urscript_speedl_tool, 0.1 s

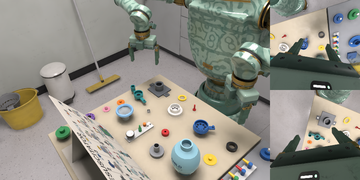R -9 550 888, 0 100 0, 92 0 -39, 110. L 284 561 534, -1 100 1, 16 1 -99, 78. Base. Camera 712, -6 63 77, 100 10 0

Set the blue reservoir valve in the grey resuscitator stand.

speedl(in_tool([0.000, 0.000, 0.000, 0.00, 0.00, 0.00]), a=5) # right
rq_move(0) # right
speedl(in_tool([0.000, 0.000, 0.000, 0.00, 0.00, 0.00]), a=5) # left
rq_move(74) # left
set_base([0.110, -0.230, -0.03])
